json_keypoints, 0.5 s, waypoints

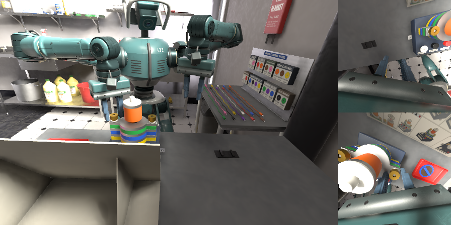R 459 -187 993, 0 0 -100, 32 -95 0, 34. L 493 79 1059, 0 -1 -100, -68 -74 0, 34. Base. Camera 968 -168 1253, -84 29 -45, 31 95 5
{"right": {"points": [458.9, -186.8, 1112.6, 450.0, -160.8, 992.7, 467.2, -212.2, 992.5]}, "left": {"points": [493.2, 79.7, 1178.7, 475.0, 59.1, 1058.8, 511.7, 99.0, 1058.6]}, "base": [0.0, 0.0, 0.000]}

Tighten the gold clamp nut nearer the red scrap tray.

{"right": {"points": [434.1, -208.3, 1158.4, 425.2, -182.5, 1038.4, 442.3, -233.8, 1038.3]}}
